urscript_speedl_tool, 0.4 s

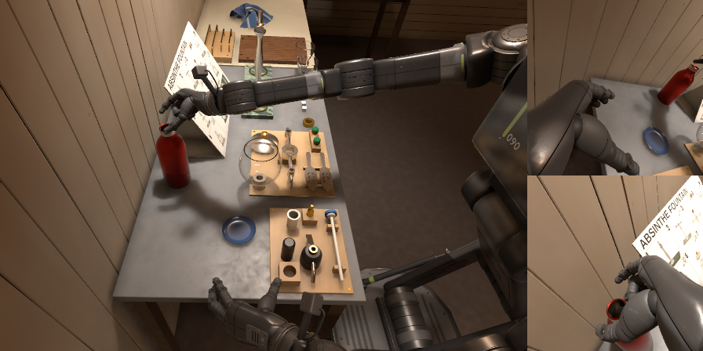R -228 538 677, -76 59 -27, -34 0 94, 46, tips 15 5 124, 15 89 126, 6 43 74, -10 40 66, -21 39 60. L -6 609 272, -5 51 86, 100 0 6, 96, tips 15 12 123, 21 -106 124, 4 -106 125, -13 -107 122, -28 -104 102. Base. Camera 762, 3 74 67, 100 -4 0

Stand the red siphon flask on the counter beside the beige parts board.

speedl(in_tool([-0.003, 0.001, 0.003, 0.00, 0.00, 0.00]), a=5) # right
rq_move(130) # right
set_thumb([0.000, 0.000, 0.000]) # right
set_index([0.000, 0.000, 0.000]) # right
set_middle([0.000, 0.000, 0.000]) # right
set_ring([0.000, 0.000, 0.000]) # right
set_little([0.000, 0.000, 0.000]) # right
speedl(in_tool([-0.002, 0.000, 0.003, 0.01, 0.01, 0.00]), a=5) # left
rq_move(0) # left
set_thumb([0.000, 0.000, 0.000]) # left
set_index([0.000, 0.000, 0.000]) # left
set_middle([0.000, 0.000, 0.000]) # left
set_ring([0.000, 0.000, 0.000]) # left
set_little([0.000, 0.000, 0.000]) # left
set_base([0.000, 0.000, 0.000])
